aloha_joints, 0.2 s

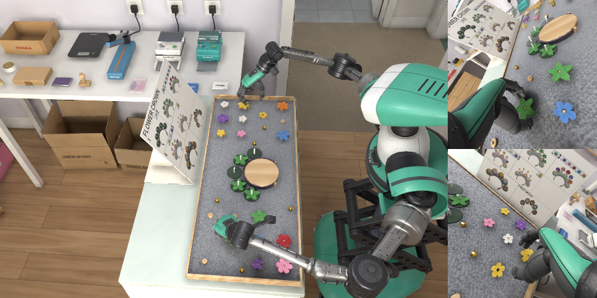R joints 66 65 -33 99 78 -83 15, 559 -325 82, -12 12 -99, 98 20 -9, 50, tips 15 14 124, 24 79 125, 6 79 125, -10 40 66, -22 39 59. L joints 102 60 -87 81 113 -64 -42, 598 274 27, -1 0 -100, -53 85 0, 49, tips 14 -14 124, 24 -78 125, 6 -79 125, -10 -40 66, -22 -39 60. Torso joints 177. Base. Camera 515 883 1190, 10 -64 -76, -99 -9 -5
[1.778, 1.055, -1.523, 1.422, 1.981, -1.116, -0.738, 0.51, 0.014, -0.014, 0.124, 0.024, -0.078, 0.125, 0.006, -0.079, 0.125, -0.010, -0.040, 0.066, -0.022, -0.039, 0.060, 1.154, 1.131, -0.568, 1.722, 1.364, -1.444, 0.267, 0.52, 0.015, 0.014, 0.124, 0.024, 0.079, 0.125, 0.006, 0.079, 0.125, -0.010, 0.040, 0.066, -0.022, 0.039, 0.059, 0.177, 0.000, 0.000, 0.000]

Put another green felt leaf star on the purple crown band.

[1.781, 1.056, -1.522, 1.424, 1.981, -1.117, -0.737, 0.51, 0.015, -0.014, 0.124, 0.024, -0.079, 0.125, 0.006, -0.079, 0.125, -0.010, -0.040, 0.066, -0.021, -0.039, 0.060, 1.264, 1.081, -0.667, 1.734, 1.295, -1.430, 0.293, 0.52, 0.015, 0.014, 0.124, 0.024, 0.079, 0.125, 0.006, 0.079, 0.125, -0.010, 0.040, 0.066, -0.022, 0.039, 0.059, 0.176, 0.000, 0.000, 0.000]
